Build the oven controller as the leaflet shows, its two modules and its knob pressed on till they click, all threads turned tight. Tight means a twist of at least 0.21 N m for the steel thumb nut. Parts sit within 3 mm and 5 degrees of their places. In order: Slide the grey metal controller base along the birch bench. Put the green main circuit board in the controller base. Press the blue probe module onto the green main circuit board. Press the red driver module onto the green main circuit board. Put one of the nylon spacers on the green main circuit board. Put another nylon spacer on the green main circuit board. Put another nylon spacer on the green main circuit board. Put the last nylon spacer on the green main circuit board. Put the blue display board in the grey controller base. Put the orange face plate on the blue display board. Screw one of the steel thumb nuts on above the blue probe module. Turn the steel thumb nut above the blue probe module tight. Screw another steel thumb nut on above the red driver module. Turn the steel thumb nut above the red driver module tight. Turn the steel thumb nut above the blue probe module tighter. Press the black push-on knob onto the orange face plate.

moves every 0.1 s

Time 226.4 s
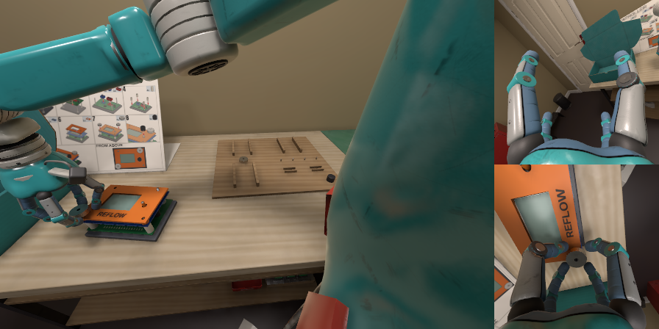C536 R417566304503600500421503439038t500475623i526500623m500526623r474500623e484494319 L387492184439507579577483561126t500573623i573500623m500427623r427500623e461472085 E445536

R501498500500441500500
R500498499500441500500
R500499499500441499500
R501499500500440499500
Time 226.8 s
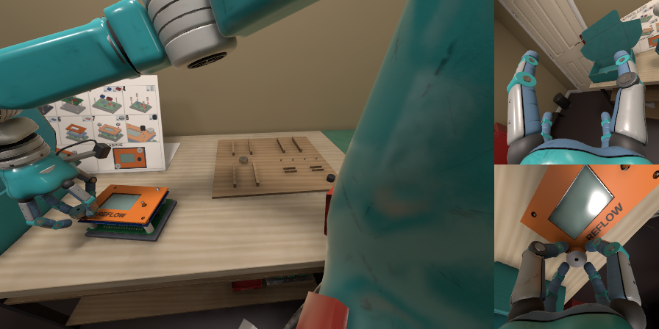C536 R417566304503600502496502400038t500475623i526500623m500526623r474500623e483492319 L387492184439507579577483561126t500573623i573500623m500427623r427500623e461472085 E445536

R501499500499440500500
R501498500499441500500e500494504
R501499500500442500500
R500499500500447500500
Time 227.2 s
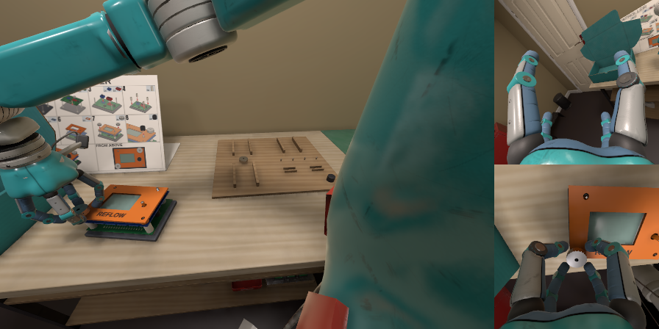C536 R417566304501600502574501433038t500475623i526500623m500526623r474500623e483490320 L387492184439507579577483561126t500573623i573500623m500427623r427500623e461472085 E445536

R500499499499456500500
R500498500500474500500
R501498500500490500500
hold
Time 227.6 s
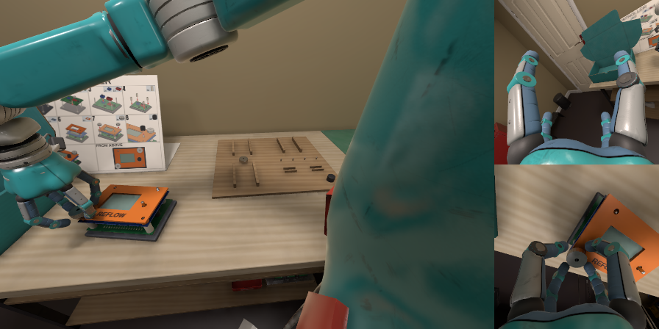C536 R417566304500600502595500470038t500475623i526500623m500526623r474500623e484490321 L387492184439507579577483561126t500573623i573500623m500427623r427500623e461472085 E445536

R500499500
hold
hold
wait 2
R501500499
